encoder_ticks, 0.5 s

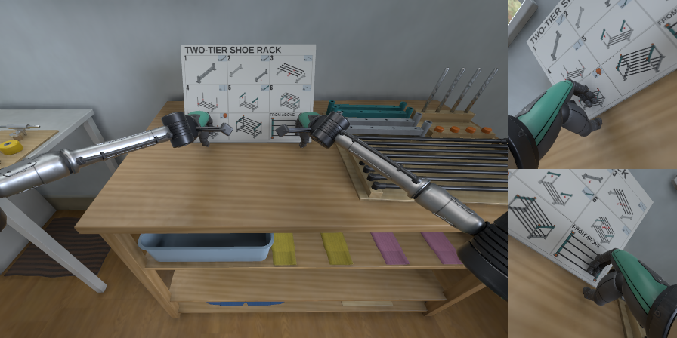R joints 75 28 -59 72 17 -48 50, 779 -152 30, 42 -1 -91, 91 1 42, 30, tips 15 24 124, 24 69 125, 6 70 125, -10 40 66, -22 39 60. L joints 94 33 -91 73 26 -43 72, 780 150 34, 43 0 -90, -90 -1 -43, 30, tips 15 -24 124, 23 -70 125, 7 -70 125, -10 -40 66, -22 -39 59. Torso joints 156. Base. Head 0 27. Camera 197 0 403, 76 0 -66, 0 -100 0
2896,2366,1375,2869,2245,1498,2618,30,15,24,124,24,69,125,6,70,125,-10,40,66,-22,39,60,3120,2419,1008,2874,2340,1563,2870,30,15,-24,124,23,-70,125,7,-70,125,-10,-40,66,-22,-39,59,156,0,0,2048,2049,2355

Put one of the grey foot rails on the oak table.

2896,2366,1375,2867,2245,1499,2617,30,15,24,124,24,69,125,7,69,126,-10,40,66,-21,39,60,3120,2418,1008,2872,2341,1564,2869,30,15,-24,124,23,-70,125,6,-69,125,-10,-40,66,-22,-39,59,156,15,0,2048,2049,2355
